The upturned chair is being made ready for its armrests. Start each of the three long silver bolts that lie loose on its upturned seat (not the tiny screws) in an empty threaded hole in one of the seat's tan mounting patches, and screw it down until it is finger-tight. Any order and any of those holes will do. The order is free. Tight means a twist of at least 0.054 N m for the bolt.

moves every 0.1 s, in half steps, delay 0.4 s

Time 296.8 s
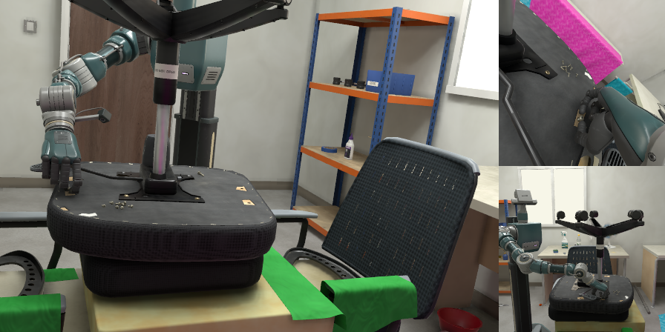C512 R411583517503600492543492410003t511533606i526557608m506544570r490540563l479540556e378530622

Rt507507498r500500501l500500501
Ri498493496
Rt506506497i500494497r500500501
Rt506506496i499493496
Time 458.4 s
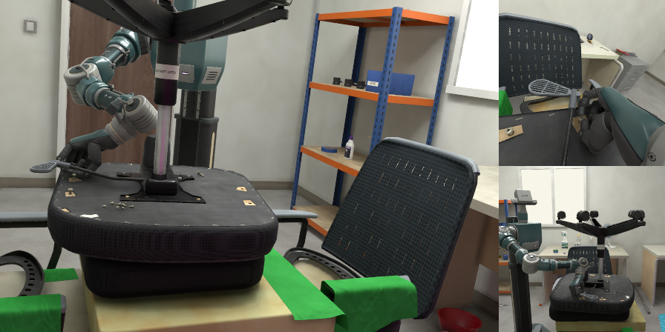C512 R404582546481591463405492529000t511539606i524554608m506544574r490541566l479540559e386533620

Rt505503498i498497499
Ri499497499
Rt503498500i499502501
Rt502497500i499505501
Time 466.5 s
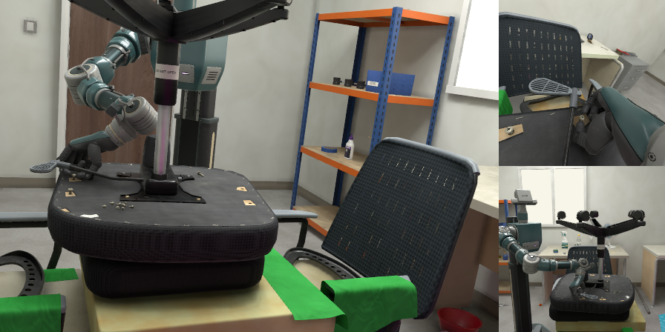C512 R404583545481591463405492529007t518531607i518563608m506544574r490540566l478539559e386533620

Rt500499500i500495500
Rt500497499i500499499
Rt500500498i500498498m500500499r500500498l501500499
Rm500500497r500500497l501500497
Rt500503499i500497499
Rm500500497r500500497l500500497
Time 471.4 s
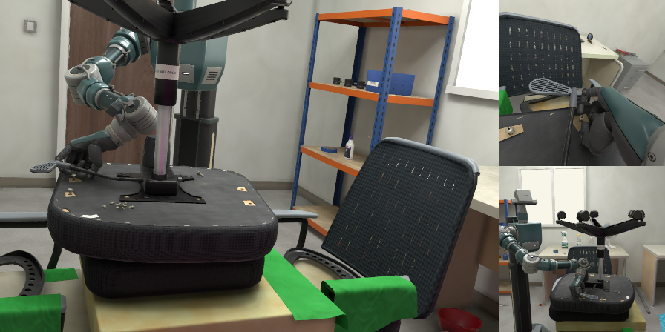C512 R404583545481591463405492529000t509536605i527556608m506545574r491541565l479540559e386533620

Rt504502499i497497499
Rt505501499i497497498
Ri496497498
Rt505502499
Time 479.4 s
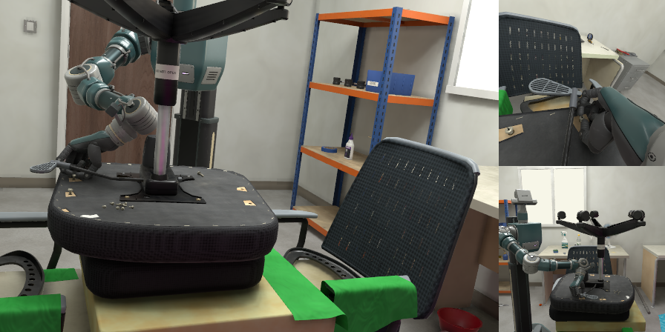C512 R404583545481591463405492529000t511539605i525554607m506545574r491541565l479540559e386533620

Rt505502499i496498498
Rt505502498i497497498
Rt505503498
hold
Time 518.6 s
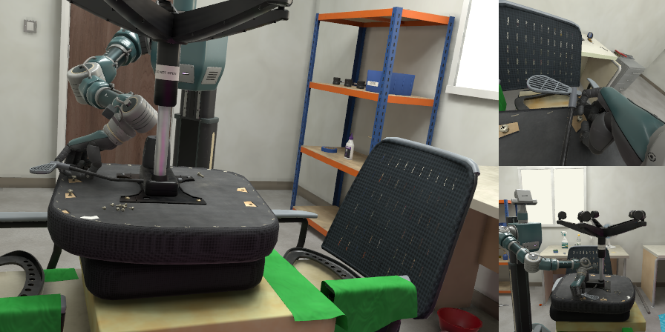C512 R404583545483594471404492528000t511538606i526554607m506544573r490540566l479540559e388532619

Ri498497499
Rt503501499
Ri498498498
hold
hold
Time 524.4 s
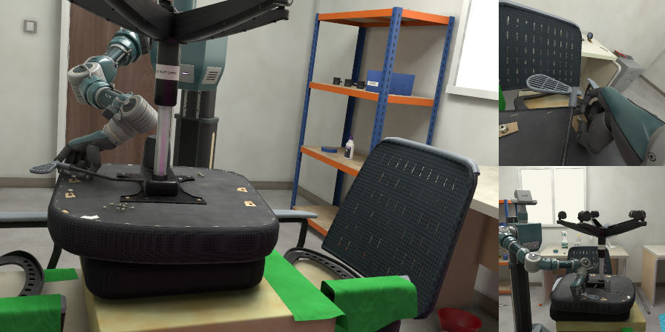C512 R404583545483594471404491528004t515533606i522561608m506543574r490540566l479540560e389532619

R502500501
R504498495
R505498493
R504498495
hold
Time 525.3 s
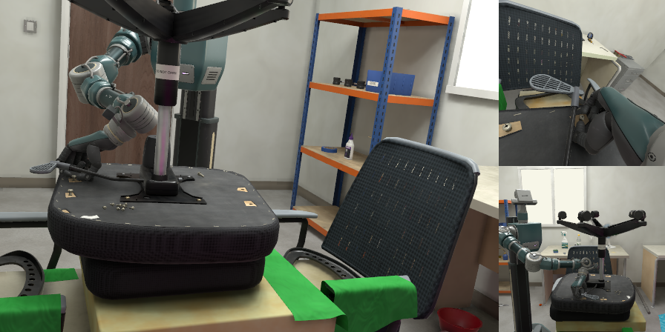C512 R404583544483594472405491528006t518532607i518562608m507543574r490540566l478539560e390531619

hold
hold
hold
hold
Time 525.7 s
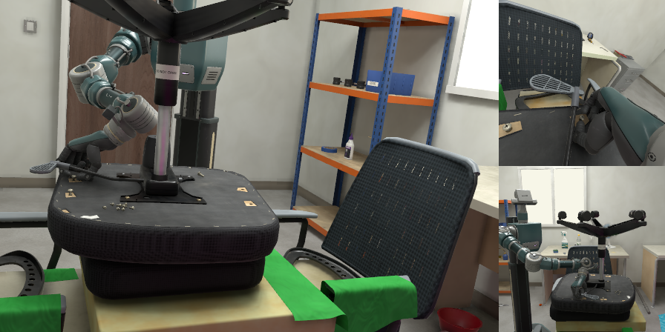C512 R404583544483594471404491528006t518532607i518562608m507543574r490540566l478539560e390531619

hold
hold
hold
hold
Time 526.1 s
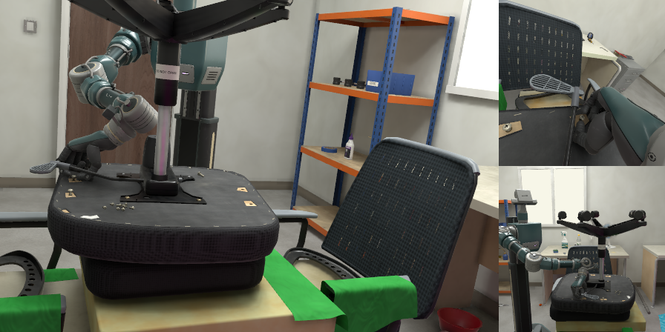C512 R404583544483594471404491528006t518532607i518562608m507543574r490540566l478539560e390531619

hold
hold
hold
hold
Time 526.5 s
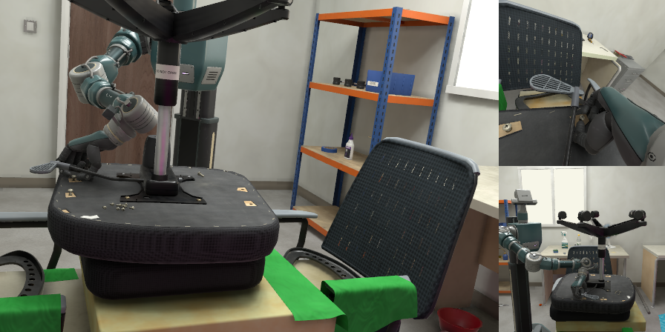C512 R404583544483594471404491528006t518532607i518562608m507543574r490540566l478539560e390531619

hold
hold
hold
hold
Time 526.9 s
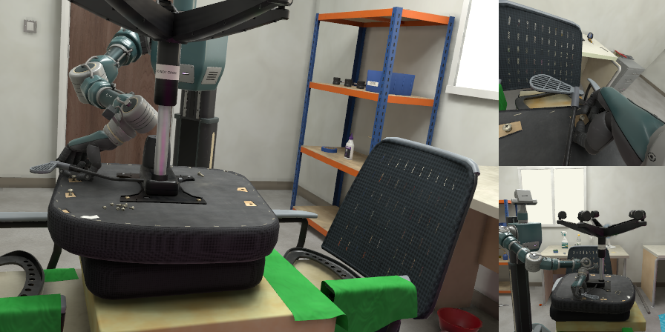C512 R404583544483594471404491528006t518532607i518562608m507543574r490540566l478539560e390531619

hold
hold
hold
hold
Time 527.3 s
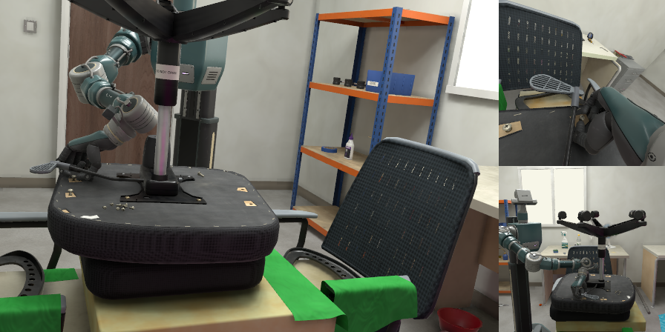C512 R404583544483594471404491528006t518532607i518562608m507543574r490540566l478539560e390531619

hold
hold
hold
hold
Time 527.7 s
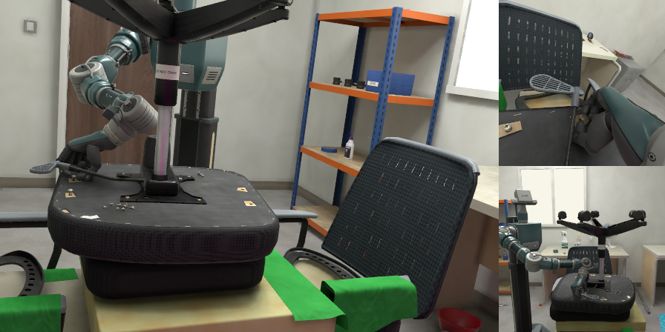C512 R404583544483594471404491528006t518532607i518562608m507543574r490540566l478539560e390531619

hold
hold
hold
hold
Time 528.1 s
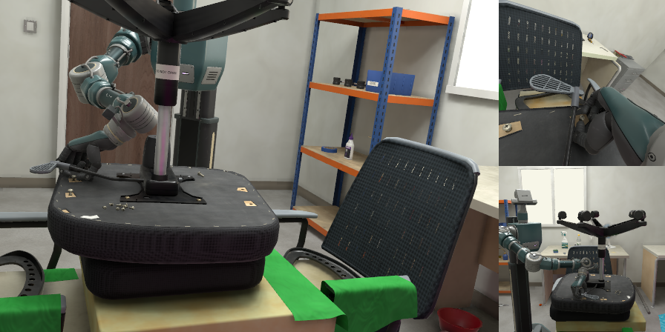C512 R404583544483594471404491528006t518532607i518562608m507543574r490540566l478539560e390531619

hold
R500500500
hold
hold
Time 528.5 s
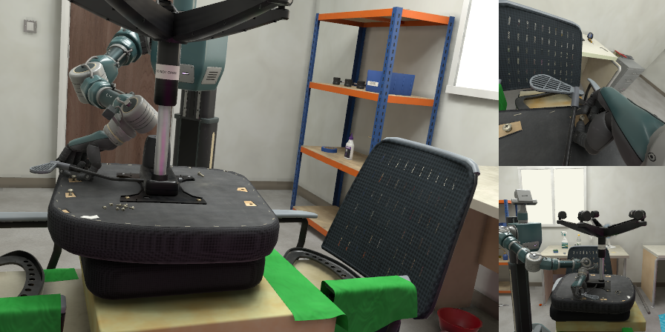C512 R404583544483594471404491528006t518532607i518562608m507543574r490540566l478539560e390531619

hold
Rt500505500i501495500
hold
Ri501495500
Rt500497500i500495500
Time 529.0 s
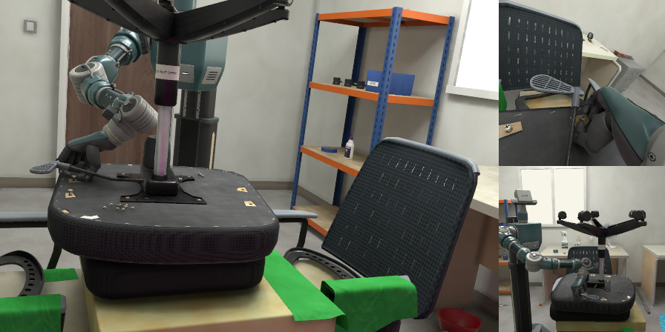C512 R404583544483594471404491528006t518532607i518562608m507543574r490540566l478539560e390531618

Rt500498499i500499499
Rt500501498i500498498m500500498r500500498l501500498
Rm500500497r500500497
Ri500498499m500500497l501500497
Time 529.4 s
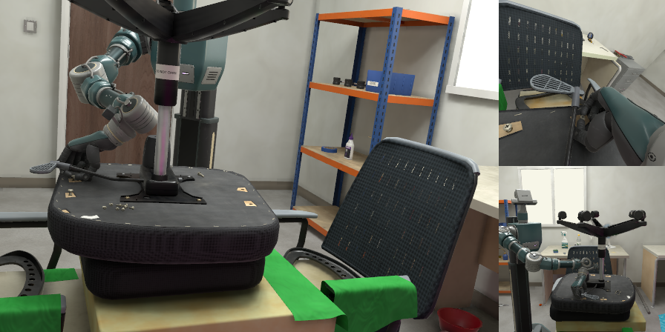C512 R404583544483594471405491528001t518534607i518557608m507543574r490540566l478539560e390531618

Rt500501500m500500497r500500497
Rm500500497l500501498
hold
Ri500497500r499501498l500501499
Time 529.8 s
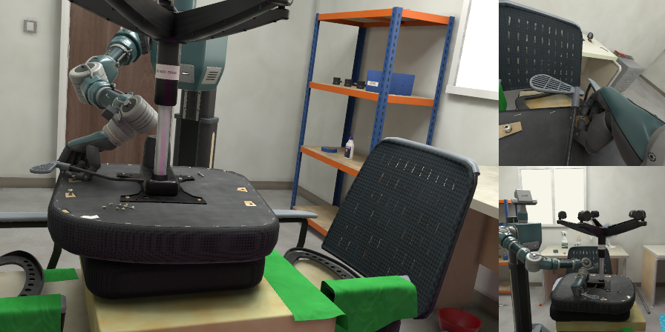C512 R404583544483594471405491528000t518535605i519557607m507544571r490540563l479539557e390531618

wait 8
Rt500502499i500500499m500500501r500500501l500500501
Rt500498500i500504500m500500503r500500502l500500502
Rt499498500i501505500r500500503
Rt496498500i504503500m500500503r500500503l501500502
Rt493500500i507499500m500500502l501500502
Rt491501500i508497500m500500502r500500502
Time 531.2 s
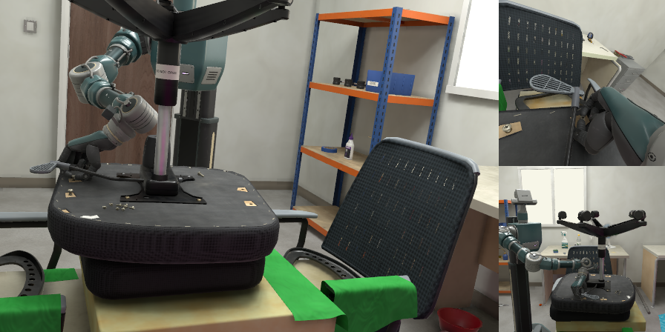C512 R404583544483594471404491528002t518534606i518558608m507543570r490541562l478540556e390531618

Rt493502500i505496500m500501502l500500502
Rt498503500i501495500
Rt502505500i497494499m500501502r500500501
Rt504506499i496493498
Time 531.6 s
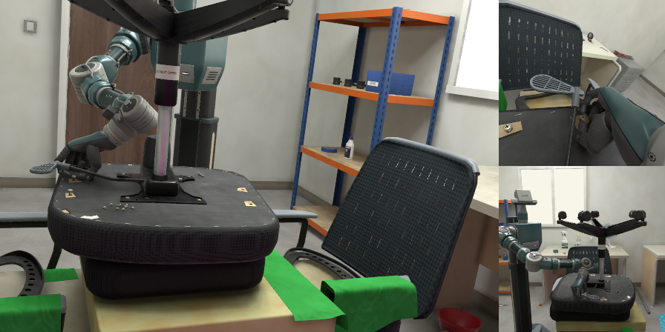C512 R404583544483594471404491528003t511534606i525559608m507543573r490541565l479540558e390531618

Rt504504499r500500501
R502498501i498497499l500500501
Rt504502500i498498499
Rt504501499i497498498r500500501
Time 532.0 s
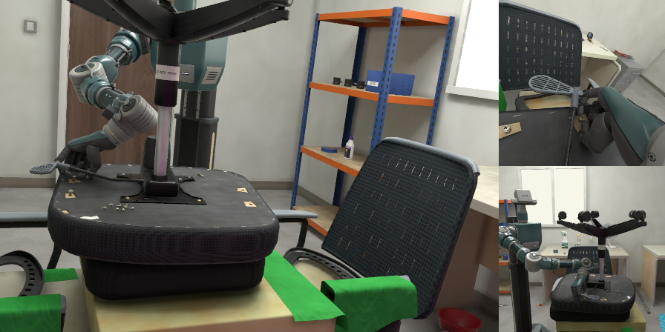C512 R404583544483594471405491529000t510538605i525553608m507545575r490541566l479540560e390531619

Rt505501499
Rt506501499i497497498m500500501
Ri497497498
Rt506503499
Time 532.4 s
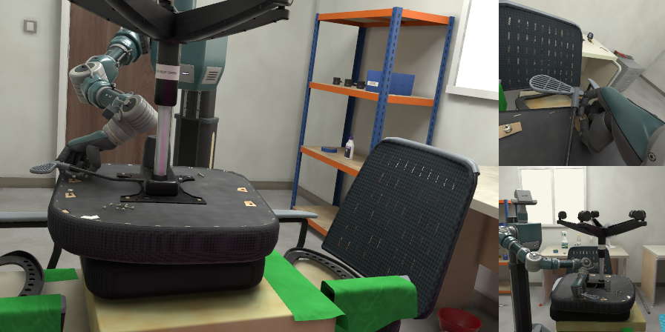C512 R404583544483594471404491528000t512538606i524554609m507545575r490541567l478540561e390531618

hold
Rt502499500i499501500
Rt502498500i499504500
Rt501497500i499505500
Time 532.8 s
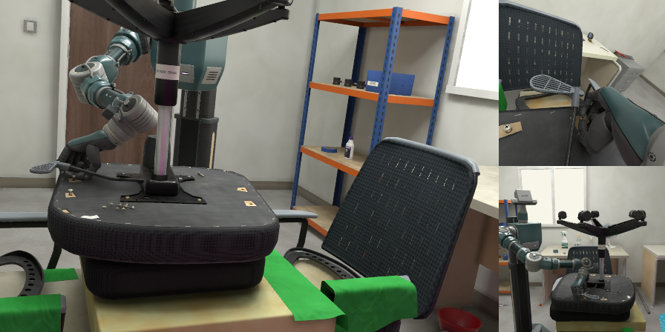C512 R404583544483594471404491528000t516536606i520556609m507545576r490541567l478540561e390531618

Rt498498500i502503500
Rt494499500i506501500
Rt490501500i508498500
Rt491502500i507497500
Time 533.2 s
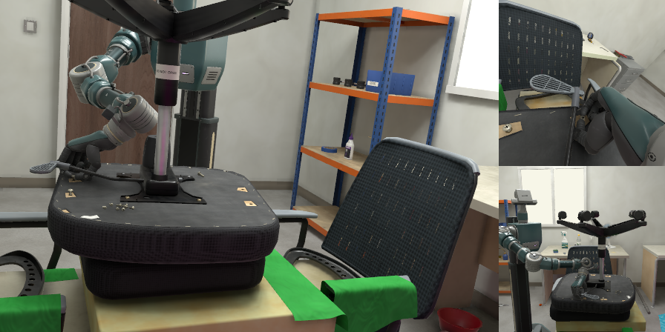C512 R404583544483594471404491528004t519533606i518560609m507545576r490541567l478540561e390531618

Rt495503500i503495499
Rt500505500i499494499
Rt504506499i497493498
Rt505505499i497495498
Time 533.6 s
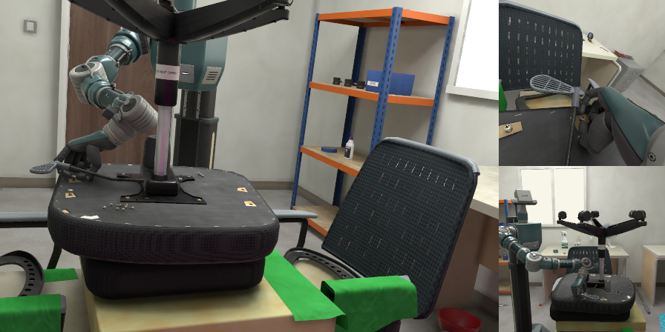C512 R404583544483594471404491528002t509534606i527558609m507545576r490541567l478540561e390531618

Ri497497499
Rt503502499
Rt504501499
Rt505501499i497498498
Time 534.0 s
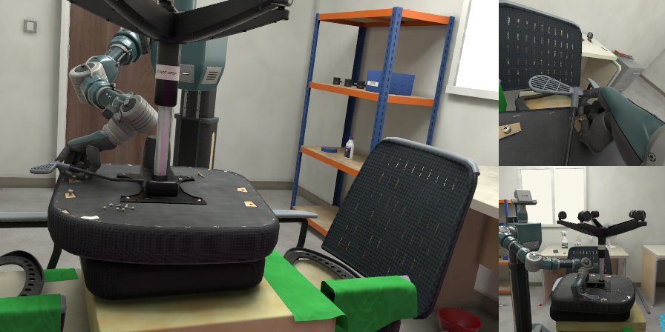C512 R404583544483594471405491529000t511538606i525553608m507545576r490541567l478540561e390531619

Rt506501499i497498498
Rt506502499i496498498
Rt506502499
Rt505503499
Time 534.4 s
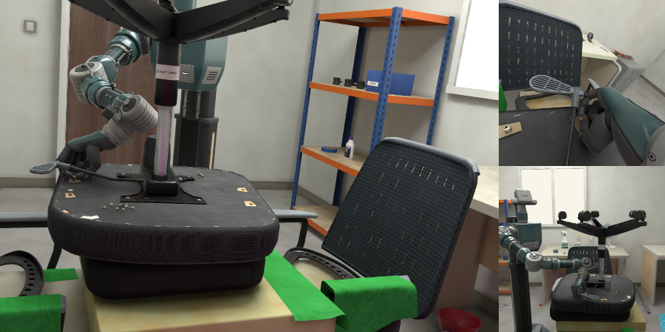C512 R404583544483594471404491528000t512537605i523555609m507545576r490541567l478540561e390531618

Rt503503499
Rt502501499i500499499
Rt501498500i499503500
Rt501497500i499505500
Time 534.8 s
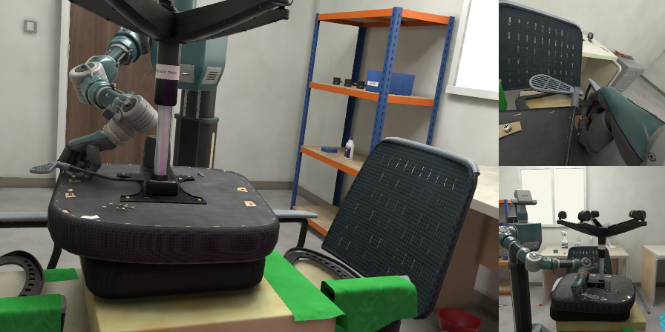C512 R404583544483594471404491528000t517536606i519556609m507545576r490541567l478540561e390531618

hold
hold
Ri501501500
hold
Ri499500500
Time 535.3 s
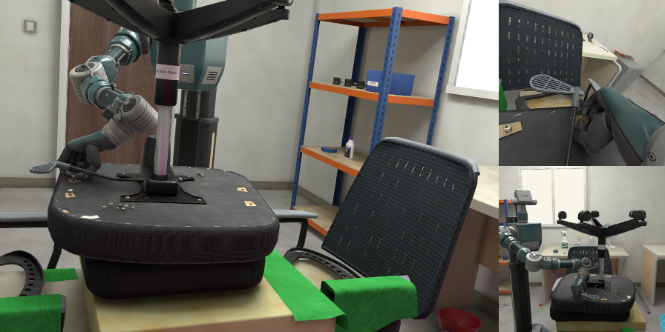C512 R404583544483594471404491528004t518533606i518559608m507545576r490541567l478540561e390531618

Ri499501500m500499499r500500499l500499499
Rt499499501m500499498r500499499
Rt499501501i500498500l501499499
Rt499505500i501494499
Rt500505500
Ri501494500
Rt500498499i500499499
Rt501503497i501495497m500500498r500500498l500500499
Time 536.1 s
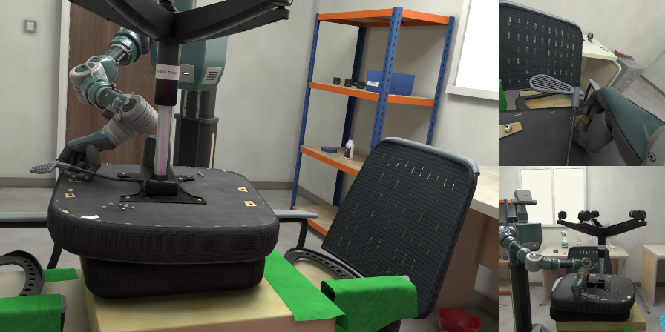C512 R404583544483594471404491528003t518534607i518559608m507544574r490540566l479539560e390531618

Rt501509495i502491494m500500497r500500497l500500497
Rt501512494i502490494m500500497r500500497l501500497
Rm500500497r500500497
Rt501511495i502489494m500500497r500500497l501501497
Rm500500497r500500497
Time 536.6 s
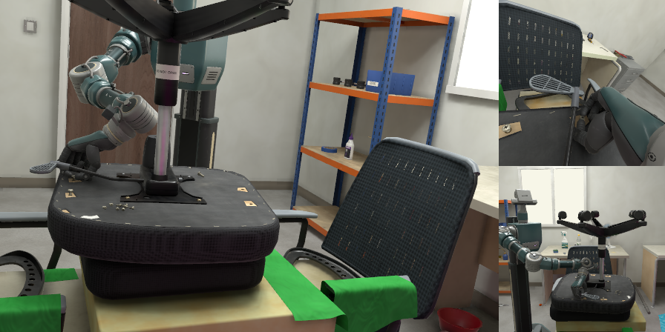C512 R404583544483594471405491528000t518535605i519555607m507544573r490540565l479539558e390531618

Rm500500497r500500497l500500498
Rt501511494m500500497r500501497l500500498
hold
Rm500500497r500501498l500501498
hold
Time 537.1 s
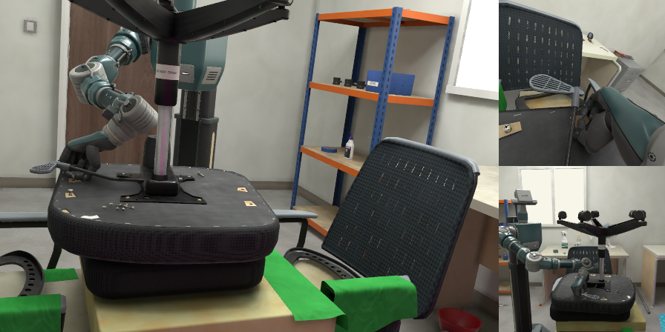C512 R404583544483594471405491528000t518536606i519555607m507544569r490540561l479540554e390531618

hold
Rm500501498r500501499l500501499
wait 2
Rt507510494r499501499
hold
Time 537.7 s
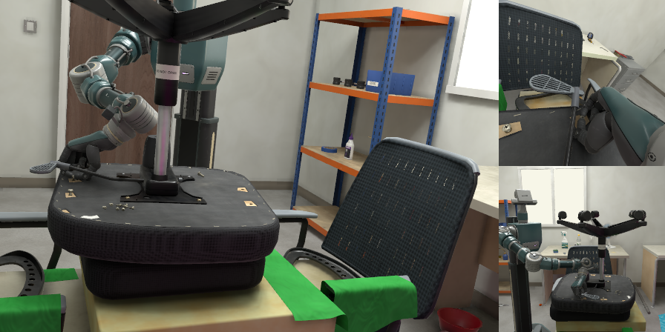C512 R404583544483594471405491528000t518536606i519555608m507545563r490541557l478541551e390531618

Rt507510495
Rt506510495
Rt504505497i502491494
Rt504499501
R508500501t501502499i501493495
Rt499503499i502493495
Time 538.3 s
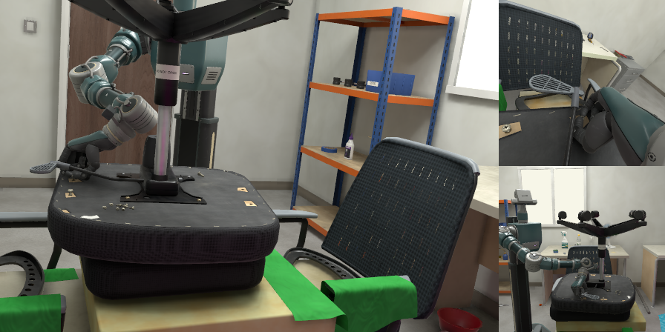C512 R404583544483594471405491529000t526541602i519553607m507545563r490542556l478542551e390531619

R511498500
Ri499495497
R508498501
Rt499501499
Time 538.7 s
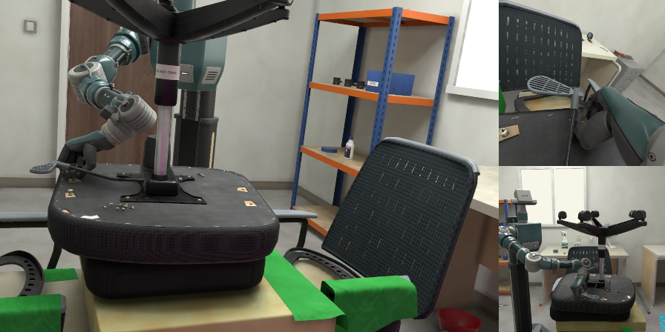C512 R403583544483594471405491529000t530543602i522551606m507545563r490542556l478542551e389531619

hold
hold
R510496502i501496497
R511490505e500490496
R514484508e495486496
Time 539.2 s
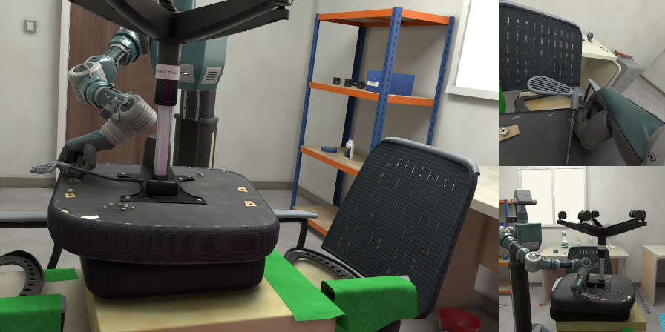C512 R403583544483594471405491529000t529545601i519551606m507545563r490542556l478542551e389531619

R512482512e493486495
R511482511e495490496
hold
hold
hold
